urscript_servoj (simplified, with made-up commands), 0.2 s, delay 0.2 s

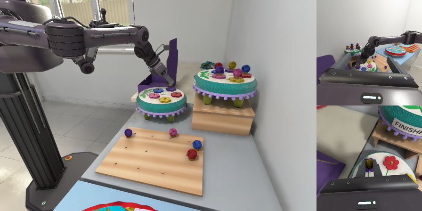R joints 82 25 -84 75 -58 -32 -60, 701 -75 161, 62 8 -78, 13 -99 1, 20. L joints 15 25 18 140 -74 -4 -113, 445 93 402, 56 -83 -7, -83 -55 -12, 110. Torso joints 704. Base. Camera 564 -860 414, 8 89 -44, 99 -10 -2
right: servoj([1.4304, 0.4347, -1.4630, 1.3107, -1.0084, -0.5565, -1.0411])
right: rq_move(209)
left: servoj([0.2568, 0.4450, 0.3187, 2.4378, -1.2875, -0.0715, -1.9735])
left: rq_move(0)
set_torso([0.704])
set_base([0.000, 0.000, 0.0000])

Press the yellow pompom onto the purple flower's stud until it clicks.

right: servoj([1.4264, 0.4191, -1.4662, 1.2824, -0.9898, -0.5429, -1.0608])
right: rq_move(224)
left: servoj([0.2566, 0.4447, 0.3189, 2.4374, -1.2874, -0.0707, -1.9741])
set_base([0.000, 0.000, -0.0004])
